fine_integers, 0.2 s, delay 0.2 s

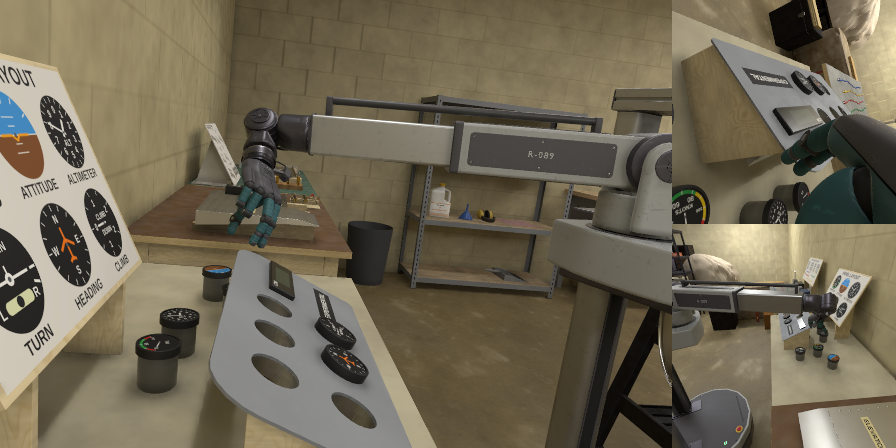R 706 -296 165, 45 7 -89, -14 99 1, 87, tips 15 -4 122, 24 98 120, 6 99 123, -8 31 78, -18 32 70. Base. Camera 1009 572 368, -48 -86 -18, -88 47 11
70584,-29644,16514,-1837,26619,594,8741,1496,-359,12205,2363,9843,12043,609,9921,12295,-838,3107,7834,-1820,3219,7017,0,0,0

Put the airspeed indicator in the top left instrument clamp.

70864,-30699,10059,-1666,26444,550,8823,1497,-385,12202,2398,9911,12049,605,9939,12294,-839,3106,7724,-1800,3243,7015,-1,-12,-1
